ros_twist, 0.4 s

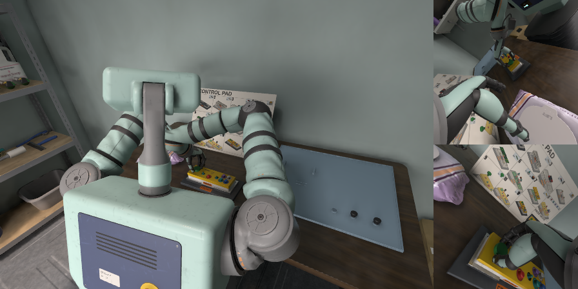R 489 106 812, -3 1 -100, 94 -34 -3, 23, tips 13 19 104, 18 55 105, 3 55 105. L 583 307 879, 0 0 -100, 13 99 0, 81, tips 13 10 103, 18 -89 104, 3 -90 105. Base. Camera -127 -263 1342, 78 34 -52, 35 -93 -9

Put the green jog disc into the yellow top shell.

right_twist: {linear: {x: -0.001, y: -0.003, z: -0.002}, angular: {x: 0.00, y: 0.00, z: 0.00}}
right_gripper: {position: 0.023}
right_thumb: {thumb_x: -0.003, thumb_y: -0.038, thumb_z: 0.008}
right_index: {index_x: 0.002, index_y: 0.021, index_z: 0.007}
right_middle: {middle_x: -0.001, middle_y: 0.012, middle_z: 0.005}
left_twist: {linear: {x: 0.000, y: 0.000, z: 0.000}, angular: {x: 0.00, y: 0.00, z: 0.00}}
left_gripper: {position: 0.081}
left_thumb: {thumb_x: 0.000, thumb_y: 0.000, thumb_z: 0.000}
left_index: {index_x: 0.000, index_y: 0.000, index_z: 0.000}
left_middle: {middle_x: 0.000, middle_y: 0.000, middle_z: 0.000}
cmd_vel: {linear: {x: 0.000, y: 0.000}, angular: {z: 0.000}}
